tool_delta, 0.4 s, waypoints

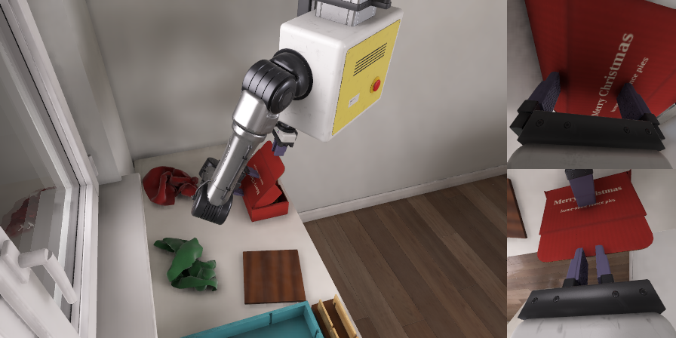R 96 875 1076, -23 97 -7, -28 0 96, 17. L -21 1013 1043, 77 60 23, 58 -80 17, 94. Base. Camera 1117, 0 67 74, 100 0 0

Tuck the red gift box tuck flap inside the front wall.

R482500520500519500500 L500501504505499499500 B500500500
